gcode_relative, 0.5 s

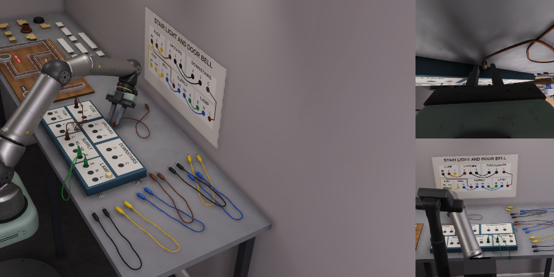R 520 123 22, -56 -42 -71, 60 -80 0, 26. Base. Camera -154 -1389 1168, 49 64 -59, 83 -55 9

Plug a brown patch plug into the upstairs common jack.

G91 G1 X0.1 Y0.0 Z-3.5 A0.0 B0.0 C0.0 S0.0
